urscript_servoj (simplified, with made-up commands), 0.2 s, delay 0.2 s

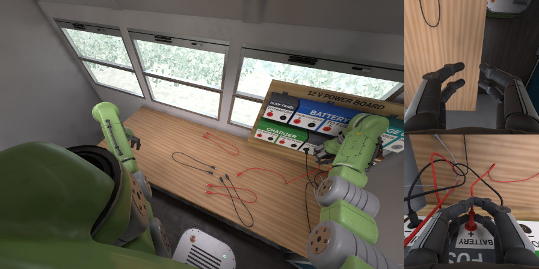R joints 17 50 13 43 132 132 20, 662 -370 215, 3 0 -100, -8 100 0, 0, tips 18 0 146, 18 8 147, -18 10 145, -18 -11 145. L joints 53 -18 85 48 66 -155 14, 324 525 223, 0 0 -100, -100 -2 0, 26, tips 18 21 147, 18 -21 147, -18 -21 147, -18 21 147. Torso joints 740. Base. Camera 103 31 823, 59 26 -76, 40 -92 0
right: servoj([0.2941, 0.8773, 0.2250, 0.7563, 2.3056, 2.3115, 0.3472])
right: rq_move(255)
right: set_thumb([0.018, 0.000, 0.146])
right: set_index([0.018, 0.008, 0.147])
right: set_middle([-0.018, 0.010, 0.145])
right: set_ring([-0.018, -0.011, 0.145])
left: servoj([0.9329, -0.3155, 1.4915, 0.8443, 1.1600, -2.7117, 0.2488])
left: rq_move(202)
left: set_thumb([0.018, 0.021, 0.147])
left: set_index([0.018, -0.021, 0.147])
left: set_middle([-0.018, -0.021, 0.147])
left: set_ring([-0.018, 0.021, 0.147])
set_torso([0.740])
set_base([0.000, 0.000, 0.0000])

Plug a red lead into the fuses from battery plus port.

right: servoj([0.2888, 0.9699, 0.1436, 0.7000, 2.3793, 2.2068, 0.4216])
right: set_thumb([0.019, 0.038, 0.112])
right: set_index([0.018, -0.045, 0.094])
right: set_middle([-0.018, -0.040, 0.100])
right: set_ring([-0.018, 0.038, 0.101])
left: servoj([0.9261, -0.3054, 1.4835, 0.8394, 1.1545, -2.7085, 0.2517])
left: rq_move(203)
set_base([0.000, 0.000, 0.0001])
